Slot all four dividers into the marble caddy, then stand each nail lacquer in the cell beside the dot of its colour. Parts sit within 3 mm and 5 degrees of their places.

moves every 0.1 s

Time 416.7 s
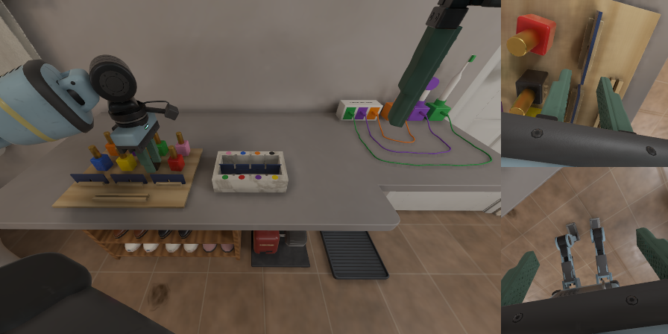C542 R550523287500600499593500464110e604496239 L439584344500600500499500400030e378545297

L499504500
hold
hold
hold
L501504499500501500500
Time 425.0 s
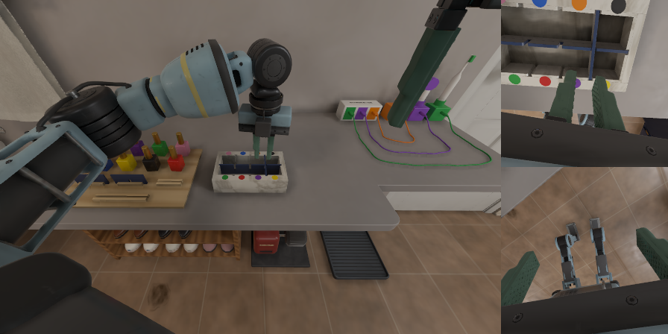C542 R550524287500600499593500464110e604496239 L509576346500600500598500480020e437538322

Re500500499 L457472499500520500500e459474494
L449486499500520500510e453488493
L445495499500519500500e451498491
L445499498499519500500e450505488
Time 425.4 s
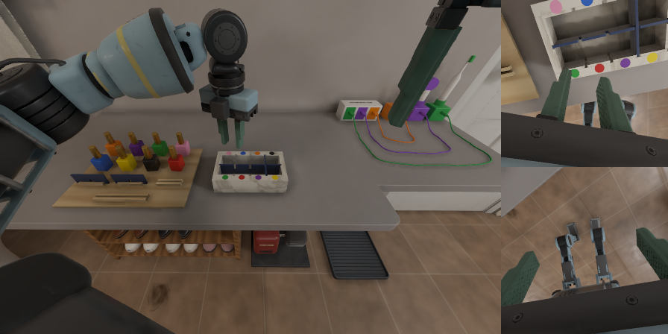C542 R550523287500600499593500464110e604496239 L488568345500600501588500453030e418531319

L445500498499520500500e453507486
L444500499500520501500e455506483
L444501499500519501500e456506480
L445501498500519500500e457506477
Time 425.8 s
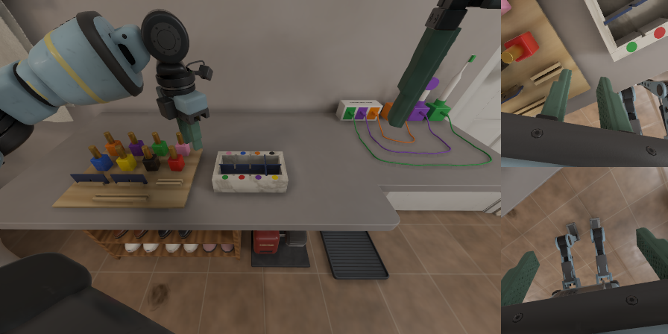C542 R550523287500600499593500464110e604496239 L464568345500600500571500429030e398534311

L445500498500520500500e461506476
L444500498500520501500e463506474
L444500499500519501500e466507473
L444501499500519500500e468506471
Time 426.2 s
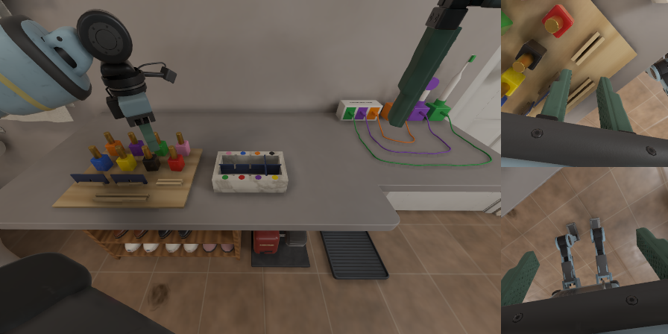C542 R550523287500600499593500464110e604496239 L441568344500600500547500412030e381537300

L445503498500520500500e471506471
L446505498500520500500e474506471
L451515499500519501500e477507472
L459526499500518501500
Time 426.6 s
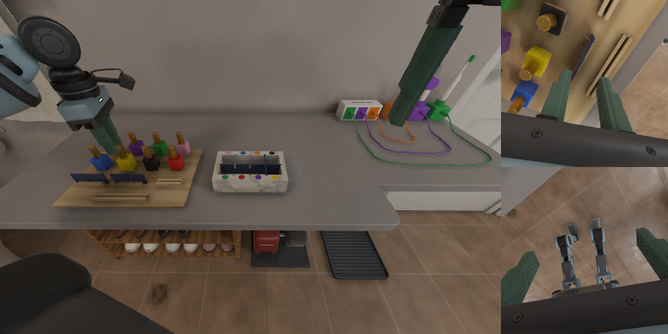C542 R550523287500600499593500464110e604496239 L418571344501600500521500402030e370540287

L475530500500516501500
L489529500501513500500
L497522500501508500500
L499515500500505500500
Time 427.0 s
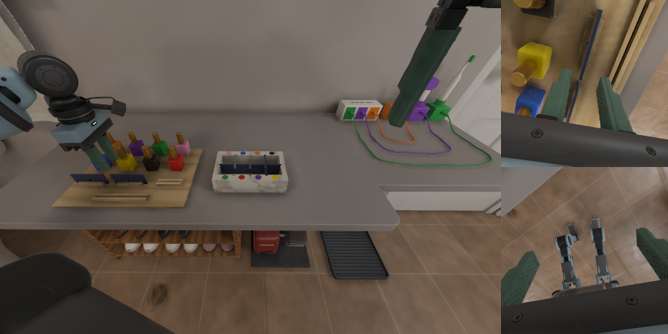C542 R550523287500600499593500464110e604496239 L411583343501600500502500400030e366542282

L500509500500503500500
L500506500500502500500
hold
hold
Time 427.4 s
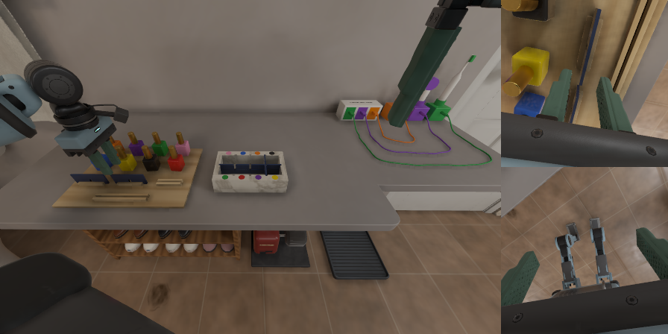C542 R550523287500600499593500464110e604496239 L411586343501600500498500400030e365543281

hold
L501504501
L502509501500500501500
L502514500
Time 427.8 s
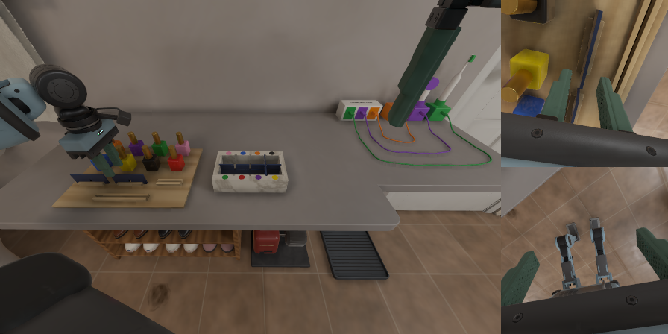C542 R550523287500600499593500464110e604496239 L411588344500600500498500400030e366543282

L502517500
L500517500
L499514500
L500510500
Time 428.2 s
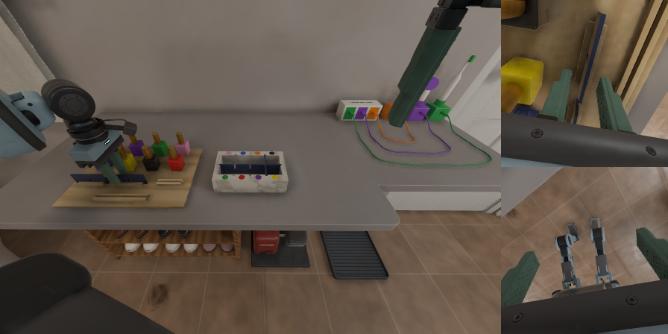C542 R550523287500600499593500464110e604496239 L411595343500600500498500400030e366544281

L500506500
hold
hold
L500500500500500500470
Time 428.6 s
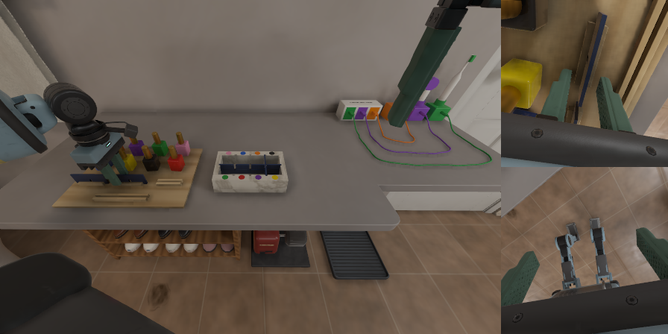C542 R550523287500600499593500464110e604496239 L411596344500600500498500400027e365544281

hold
hold
hold
L500498500
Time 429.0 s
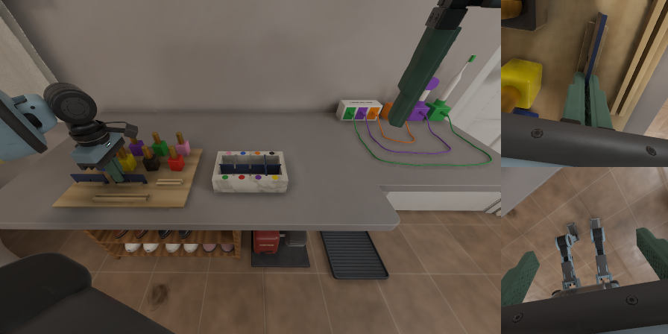C542 R550523287500600499593500464110e604496239 L411596344500600500498500400003e365544281

L500491500
L502482500500498500500
L510475501501491500500
L518473501501485499500
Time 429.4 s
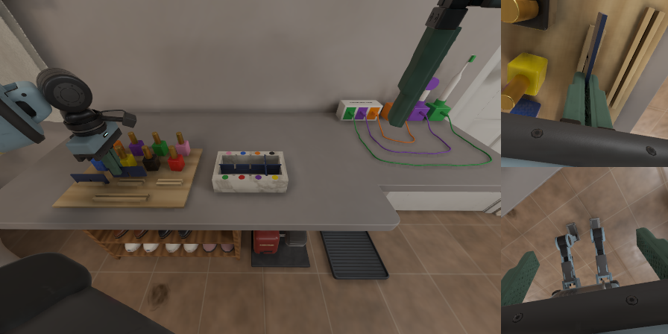C542 R550523287500600499593500464110e604496239 L414588344500600501507501400003e366543282

L528476501500482499500
L536483501500481499500
L540489501500481499500e517495523
L541492501500481499500e517494522
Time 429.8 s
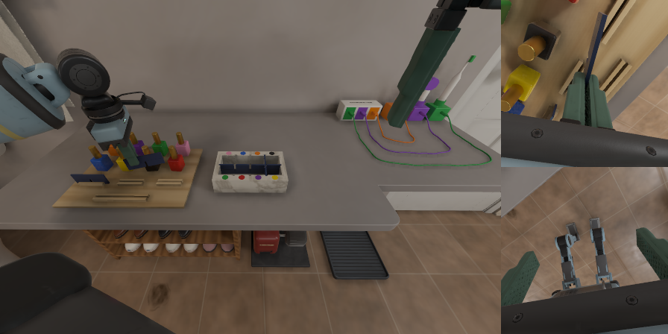C542 R550524287500600499593500464110e604496239 L427581344501600501531501405003e372542291

L542495501501480499500e520494523
L542498501501480499500
L541498501501481499500
L542499501500481499500
